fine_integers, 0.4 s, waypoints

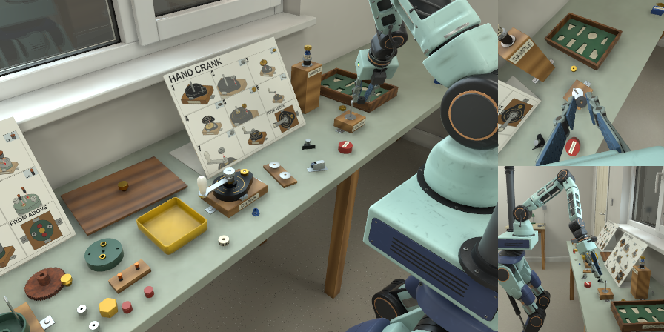R 500 -367 871, 41 -32 -85, -60 -80 1, 24. Camera -155 601 1418, 64 -50 -58, -64 -77 -3
49951,-36652,87100,27106,-9002,7650,2407

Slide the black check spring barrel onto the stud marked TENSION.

54015,-38051,86460,27095,-9005,7660,2014
